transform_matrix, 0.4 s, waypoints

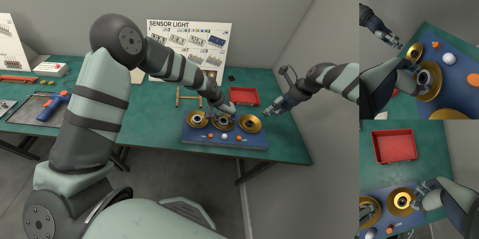R 579 -161 102, -42 55 -72, 58 -45 -68, 15, tips 12 25 104, 20 53 105, 5 53 105, -8 34 56. L 520 -15 52, 0 0 -100, -39 92 0, 33, tips 13 -16 104, 20 -63 106, 4 -61 105, -8 -35 48. Base. Head 22 54. Camera 123 26 546, 54 22 -81, 37 -93 0
right matrix: 0.697 0.584 -0.415 0.579 0.703 -0.445 0.554 -0.161 0.139 -0.678 -0.721 0.102; gripper: 0.015; thumb: 0.012 0.025 0.104; index: 0.020 0.053 0.105; middle: 0.005 0.053 0.105; ring: -0.008 0.034 0.056
left matrix: -0.921 -0.389 0.004 0.520 -0.389 0.921 -0.003 -0.015 -0.003 -0.004 -1.000 0.052; gripper: 0.033; thumb: 0.013 -0.016 0.104; index: 0.020 -0.063 0.106; middle: 0.004 -0.061 0.105; ring: -0.008 -0.035 0.048
base: 0.000 0.000 0.000
head: 0.384 0.944

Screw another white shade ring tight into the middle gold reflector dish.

right matrix: 0.697 0.584 -0.415 0.579 0.703 -0.446 0.554 -0.161 0.139 -0.678 -0.722 0.102; ring: -0.008 0.034 0.055
left matrix: -0.998 -0.059 0.002 0.520 -0.059 0.998 -0.005 -0.013 -0.002 -0.005 -1.000 0.052; gripper: 0.019; thumb: 0.015 -0.040 0.098; index: 0.018 -0.049 0.102; middle: 0.004 -0.050 0.101; ring: -0.008 -0.035 0.047
